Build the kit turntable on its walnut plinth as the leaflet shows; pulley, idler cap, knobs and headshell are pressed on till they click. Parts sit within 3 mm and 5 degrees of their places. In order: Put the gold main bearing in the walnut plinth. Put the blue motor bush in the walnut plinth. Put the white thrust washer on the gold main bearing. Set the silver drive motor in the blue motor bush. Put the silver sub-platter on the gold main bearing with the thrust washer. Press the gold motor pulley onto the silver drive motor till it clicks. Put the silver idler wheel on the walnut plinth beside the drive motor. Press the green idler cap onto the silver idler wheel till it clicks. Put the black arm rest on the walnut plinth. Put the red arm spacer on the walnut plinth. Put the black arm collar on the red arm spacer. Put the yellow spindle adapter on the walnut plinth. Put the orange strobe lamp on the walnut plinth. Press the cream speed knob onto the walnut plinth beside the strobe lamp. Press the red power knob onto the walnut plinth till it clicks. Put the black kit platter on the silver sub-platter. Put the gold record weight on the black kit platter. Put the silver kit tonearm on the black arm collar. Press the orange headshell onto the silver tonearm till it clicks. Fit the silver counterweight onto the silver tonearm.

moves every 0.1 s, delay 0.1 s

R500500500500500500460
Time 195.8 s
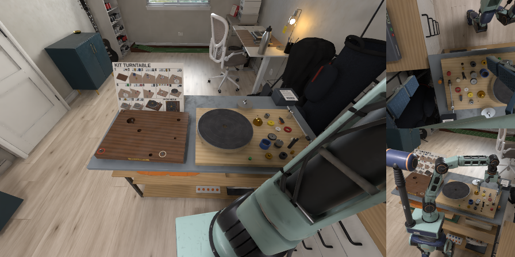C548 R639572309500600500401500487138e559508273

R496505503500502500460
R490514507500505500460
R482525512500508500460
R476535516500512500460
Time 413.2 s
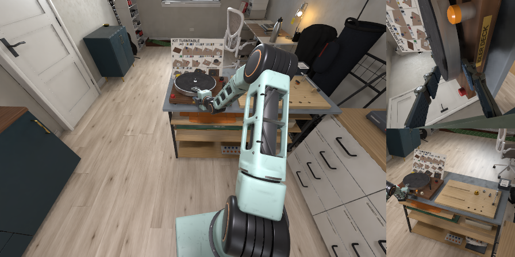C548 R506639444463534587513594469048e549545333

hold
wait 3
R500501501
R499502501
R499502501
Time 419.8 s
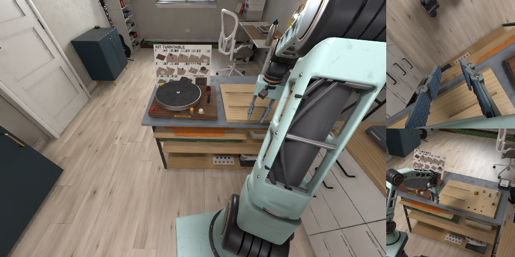C548 R576617370500600501407500537044e545512292

B535462500
B536461500
B536461500
B536461501
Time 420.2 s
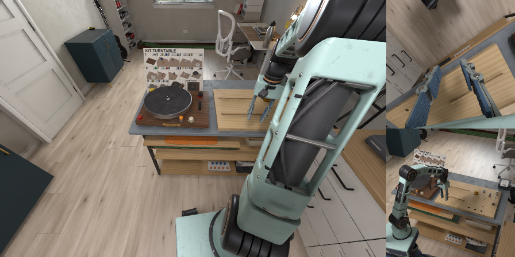C548 R576618370500600501407500537044e545512292

B535462501
B535463500
B534463500
B533464500
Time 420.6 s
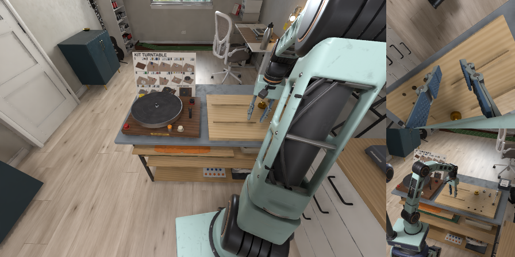C548 R576617370500600501407500537044e545512292

B531466500
B530468500
B528470500
B526472500
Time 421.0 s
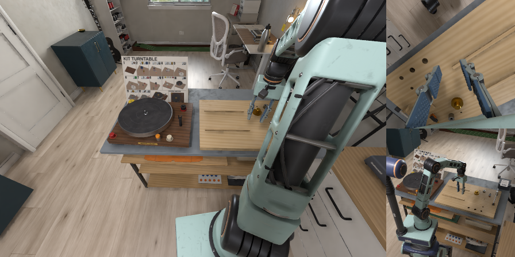C548 R576617370500600500407500537044e546512293

B523475500
B521477500
B518480500
B515483500
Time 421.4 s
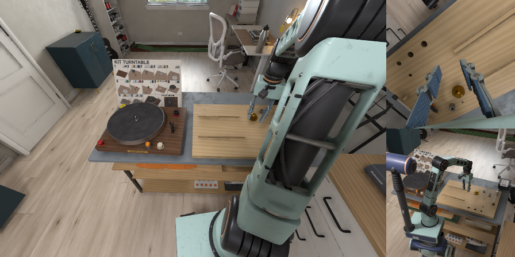C548 R576618370500600500407500537044e546512293

B513486500
B510489500
B507493500
B504496500
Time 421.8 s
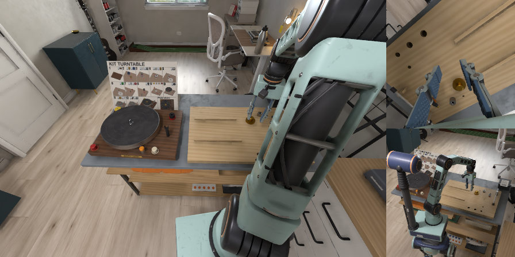C548 R576618370500600500407500537044e547512294

hold
hold
hold
R503504508
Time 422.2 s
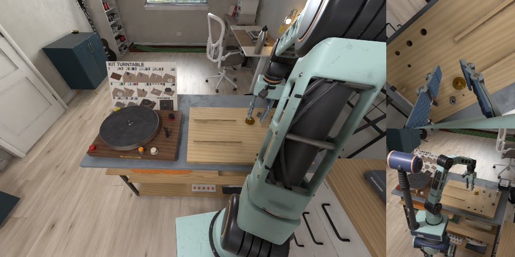C548 R576617370500600500407500537044e547512295

R507509517
R511514527
R513518535
R516522541
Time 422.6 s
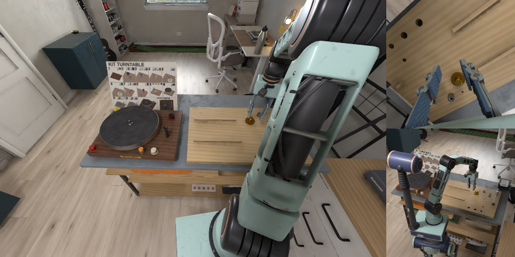C548 R579622378500600500407500537044e550516301

R517524544500499500500
R516525540
R512525532
R508522520
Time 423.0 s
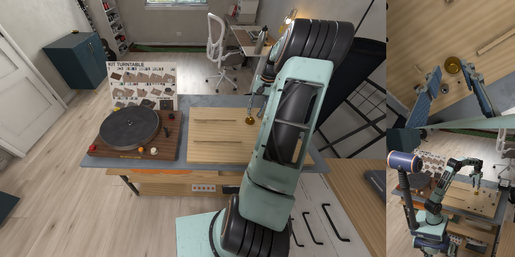C548 R586632396500600499407500536044e556530318

R504517509
R501508503
hold
R500500500501500500500
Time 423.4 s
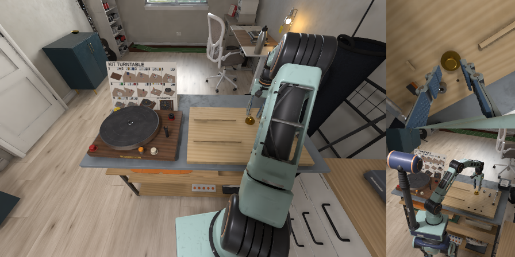C548 R587638400500600500407500536044e558536324

hold
R500501500
R500507500
R500515500
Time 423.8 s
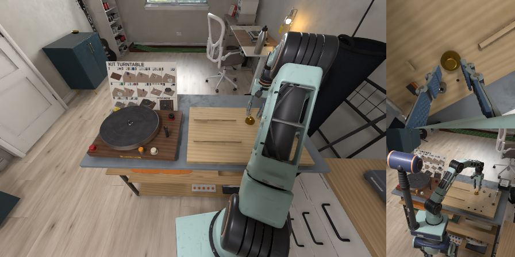C548 R587638400500600501407500536044e558536323

R500518500
R500517500
R500514500
R500511500
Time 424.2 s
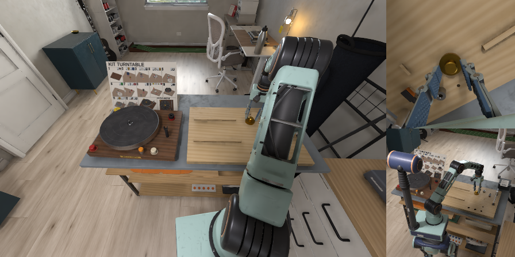C548 R587646400500600500407500536044e559538325

R500506500
hold
hold
R500500500500500500473
hold
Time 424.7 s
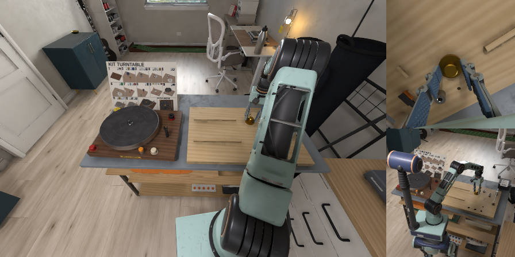C548 R587648400500600500407500536044e559539326

hold
hold
hold
hold
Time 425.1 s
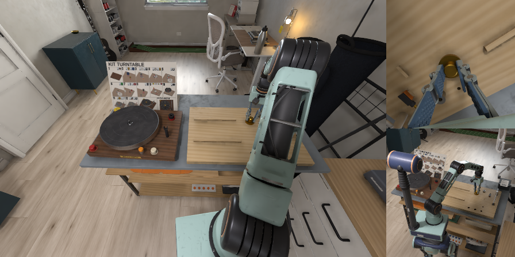C548 R587648400500600500407500536027e559539326

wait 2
R500491500
R499482500
R492478500501499500500
R482480498500497500500
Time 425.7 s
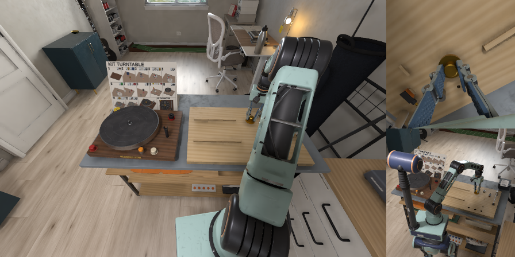C548 R587645400500600500407500536027e559538325

R466485495500494500500
R452487494500492500500
R443488493499490500500
R439489493499489500500
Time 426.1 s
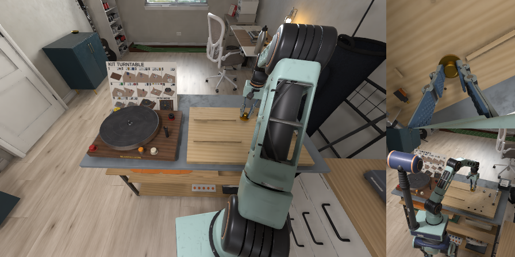C548 R573638398500600501404500528027e552531321

R438491493500489500500
R436490492500489501500
R438490492499490501500
R438490492499490500500
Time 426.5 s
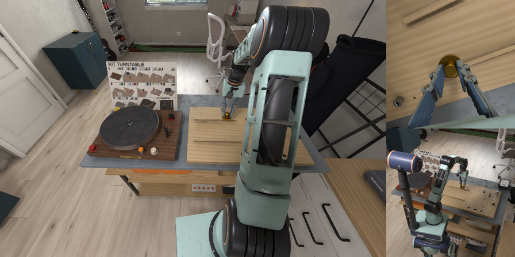C548 R546634395500600501401500512027e541524316

R438490492500489500500
R438491492500489501500
R438490493500489501500
R438490493500490500500
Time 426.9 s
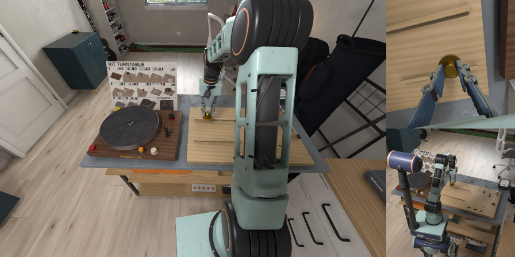C548 R519630391500600500400500496027e531522313

R436490492500489500500
R436491492500489501500
R438491493500489501500
R437490492500489501500
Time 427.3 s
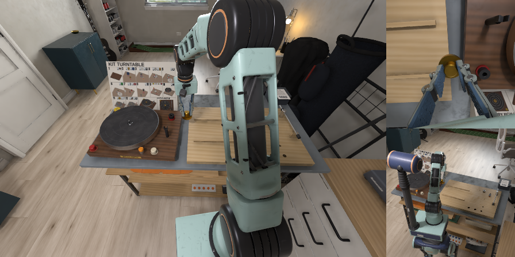C548 R488626387500600500402500478027e519523313

R437490492501490501500
R437491492500490501500
R438491493500489500500
R437491493500489500500
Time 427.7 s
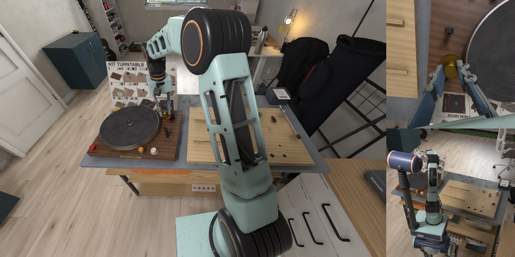C548 R464623384499600500406500465027e511526314

R437490492501489501500
R438491492501489501500
R443495493501490501500
R450501494500492501500
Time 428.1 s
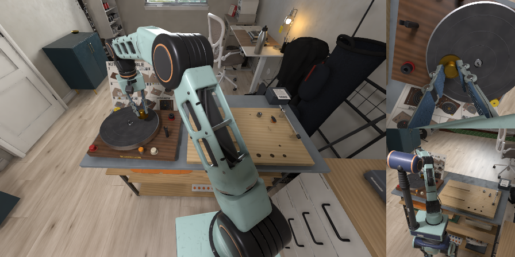C548 R437619381500600500414500449027e497536317

R466506496500494501500
R481510499
R493507500501499501500
hold
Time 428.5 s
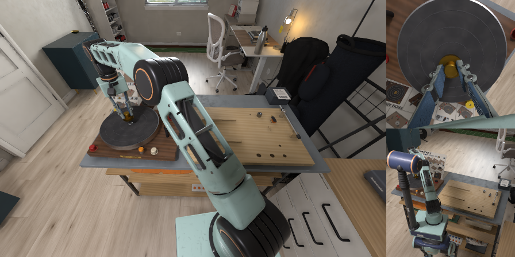C548 R422621379499600500419500442027e486546319

R500498500500500500500
hold
hold
hold
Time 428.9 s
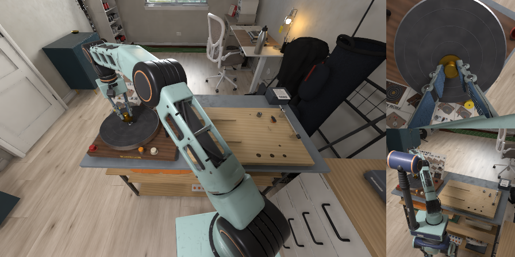C548 R421622379499600500419500442027e486547319

R501501500
R500504500
R500505500
R500505500
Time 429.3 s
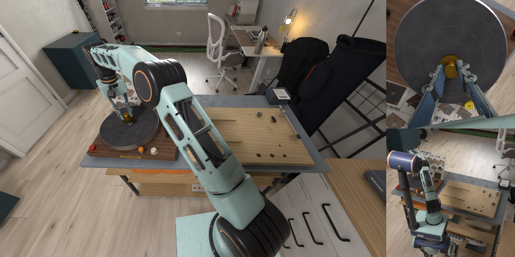C548 R421623379499600500419500442027e486547319

R501504500
R501504500
R500504499
R500505499
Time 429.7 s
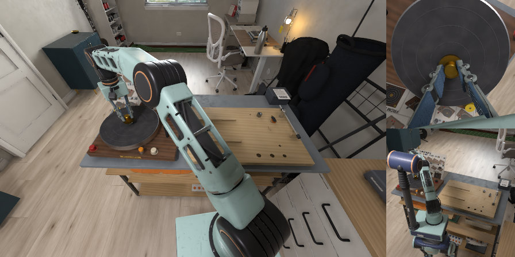C548 R421626379499600500419500442027e486547320

R500505500
R500505500
R500504500
R500504500
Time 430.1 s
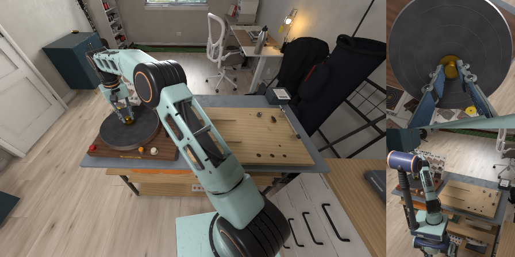C548 R421628379499600500419500442027e486548320

R500504500
R500504499
R500503499
hold
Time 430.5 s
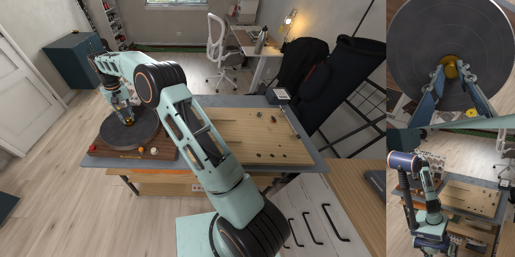C548 R421630379499600500419500442027e485548320

hold
R500499500500500500500
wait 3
R500500500500500500514
R500500500500500500509
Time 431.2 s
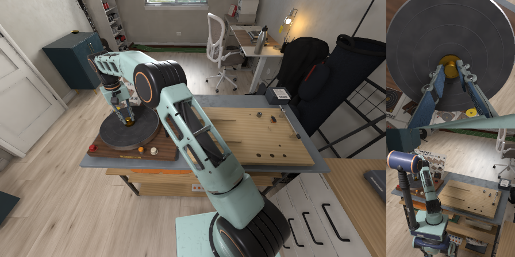C548 R421630379499600501419500442027e486548320

hold
hold
R500499500
R500490500
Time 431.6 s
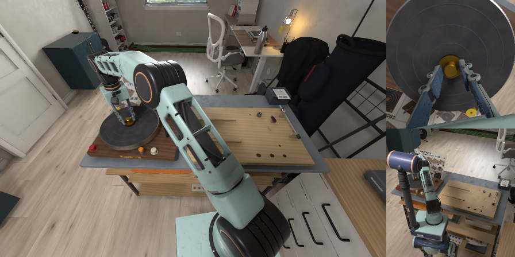C548 R421630379499600501419500442037e485548320

R500481500
R501477500
R505479500500500500504
R518485502501502500500
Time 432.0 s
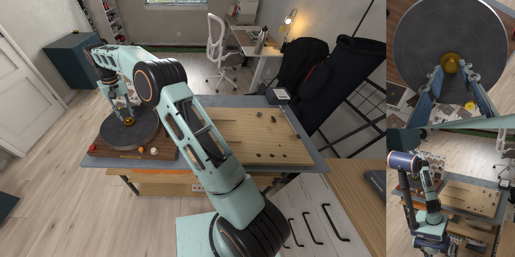C548 R421622379499600501419500442037e486546319

R532491504501503500500
R547496507501504500500
R557500509501505500500
R563501509502505501500
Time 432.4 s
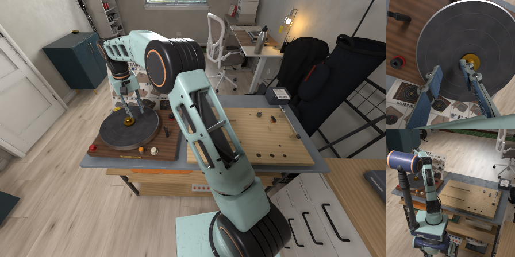C548 R437619381499600503416501446041e495536317

R564501509502505501500
R564502509502506500500
R565503509502506500500
R563502509501505500500
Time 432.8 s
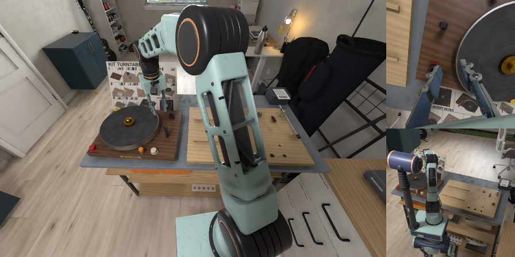C548 R465620386498600507412501453041e511524312

R563502509501505500500
R564503509502506500500
R563502509502506500500
R563502509502505500500
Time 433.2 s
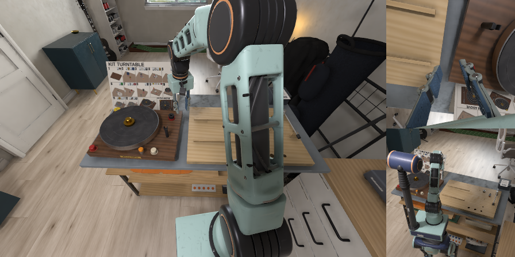C548 R492621389497600510408501461041e522519308

R565503509502505500500
R563502509502506500500
R563502509502506500500
R565502510502505500500
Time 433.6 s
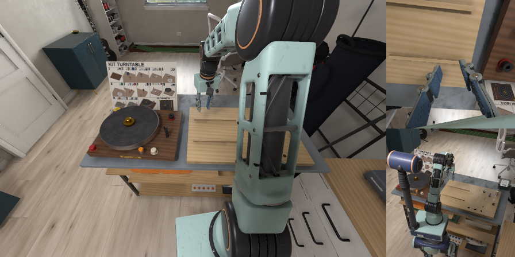C548 R524622394498599513405502469041e535517306

R563503509502505501500
R564503509502506500500
R564503509502506500500
R564502509502505500500
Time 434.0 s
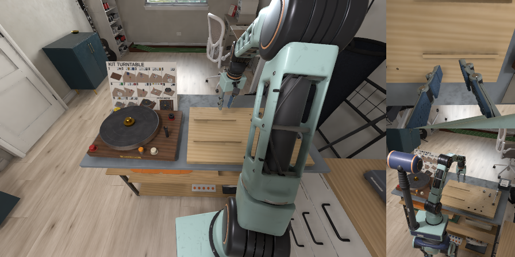C548 R548624398498599516403502476041e542518307

R564502509503505500500
R564502509503506500500
R564503509502506500500
R564503510502506500500
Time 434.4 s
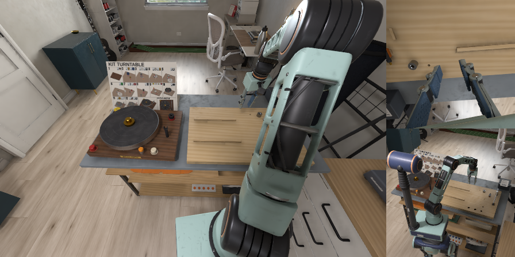C548 R576624402498598519401501484041e552522310

R564503510503506500500
R564503509503506500500
R563503509503505500500
R563503509503505500500
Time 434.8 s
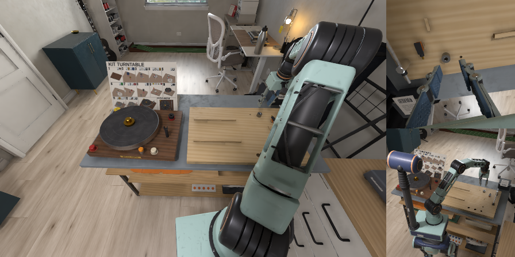C548 R604626406499598522400501493041e565530315

R564504509503506500500
R558507509502505500500
R550510508502504500500
R534513506502503500500
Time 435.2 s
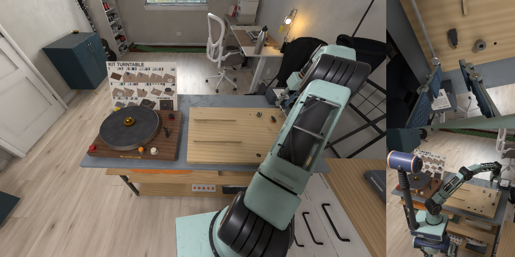C548 R630628410500597525400500500041e579546320

R519514503502502499500
R507509502501501499500
hold
hold
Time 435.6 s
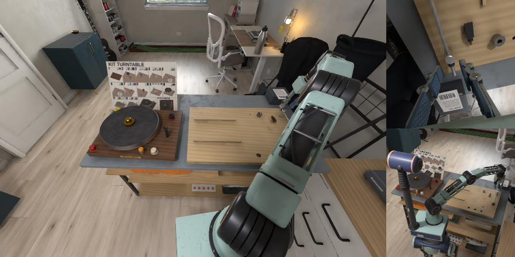C548 R638633411500597526400500502041e585556323

hold
R500508501
R500518500
R500524500
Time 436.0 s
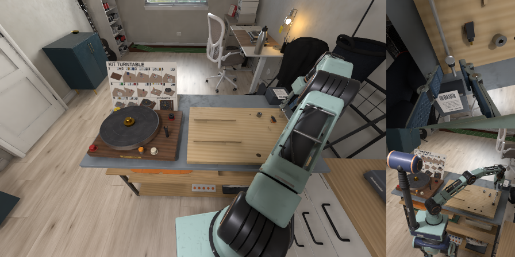C548 R638635411501596526400500502041e585556323

R500522500
R500518500
R500513500
R499508500
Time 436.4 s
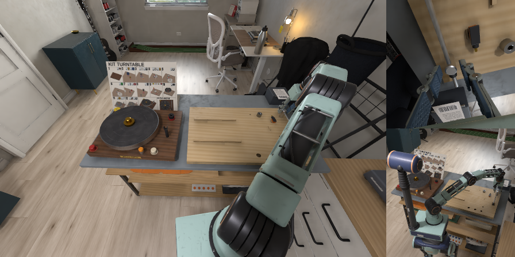C548 R638644411501596526400500502041e586559324

R500504500
hold
R500500500
R500500500500500500473
hold
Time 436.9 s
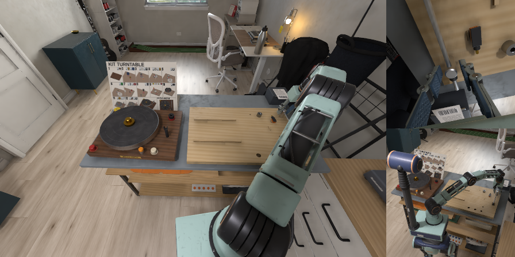C548 R638645411501596526400500502041e586559324

hold
hold
hold
hold
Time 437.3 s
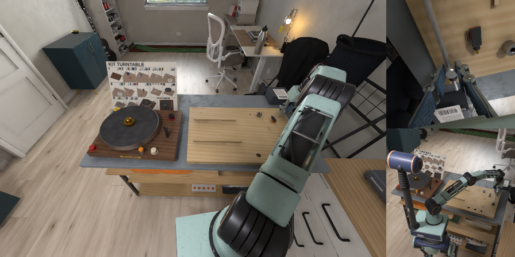C548 R638645411501596526400500502023e586559324

hold
hold
R500489500
R500479501
R500473501
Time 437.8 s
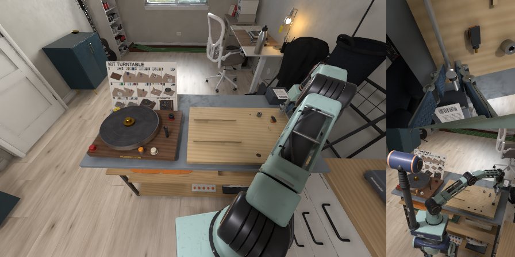C548 R638643411501596526400500502023e586559324

R497475500
R487480499
R474485498
R460490497
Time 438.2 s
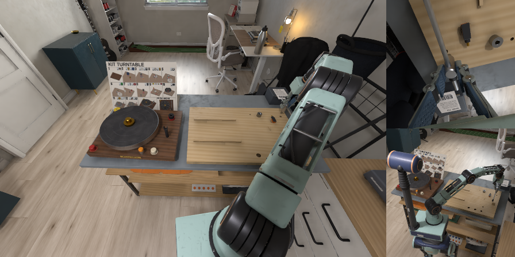C548 R634633411501596527400500502023e583553322

R449492496
R441493496
R439494496499501500500
R439495496
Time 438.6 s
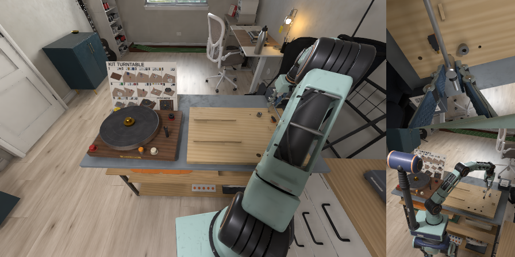C548 R608630409502596527400501503023e568534317

R439495495
R439494495
R439494496500500501500
R439495496
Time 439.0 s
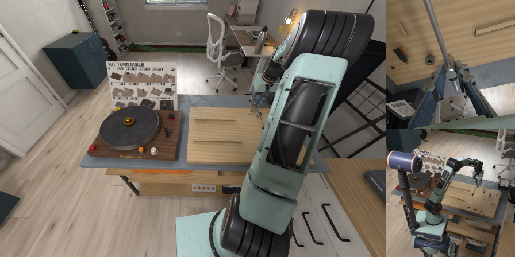C548 R584628407502596527400501504023e557526314

R439495496
R439495496
R439495496499501500500
R439495496
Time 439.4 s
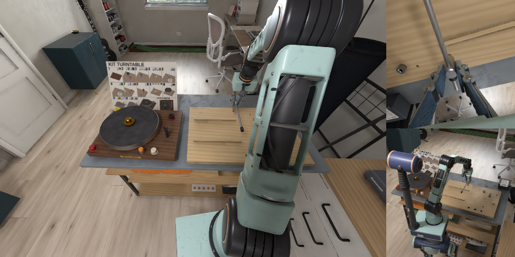C548 R558626406502596527400500504023e544520310

R439494496
R438495496
R438495496500500501500
R439495496
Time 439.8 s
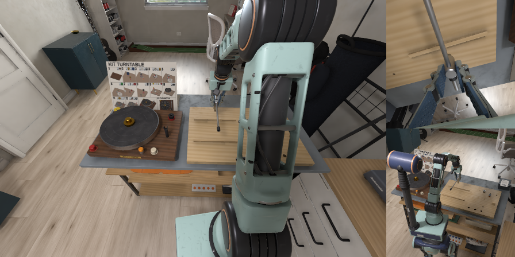C548 R531623404502596526400501505023e533517307

R440495496
R438495496
R439495496500501501500e480504502
R438495497
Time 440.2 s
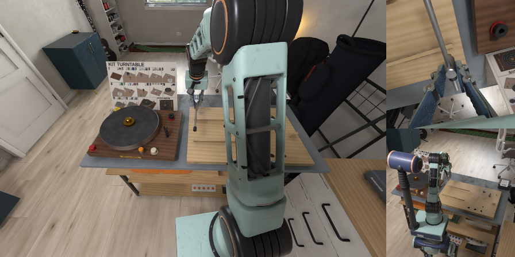C548 R504621402502596526400500505023e523517306

R439496497
R444500496
R453504497500500500500
R468509498
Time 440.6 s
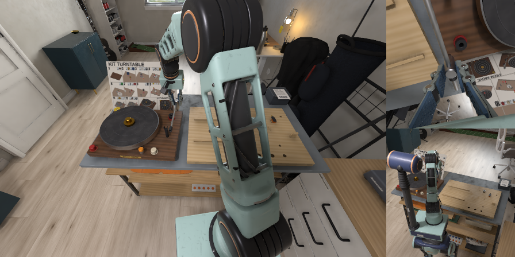C548 R479621400502596526400500506023e513520307

R483512499
R494508500
R498503500
hold
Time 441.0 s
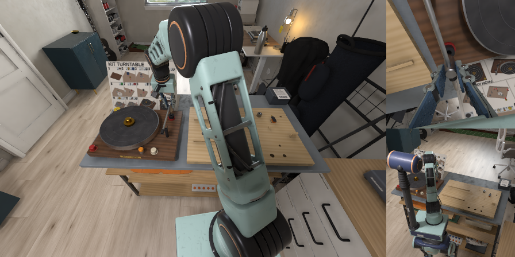C548 R472624400501596526400500507023e508523309

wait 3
R501501500
R501503500
R500505500499500500500
R500505500
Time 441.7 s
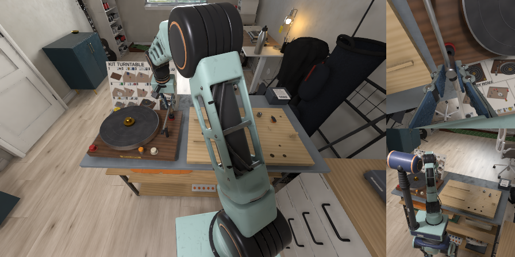C548 R472625400501596526400500506023e508523309

R500505500
R500505500
R500506500
R500506500
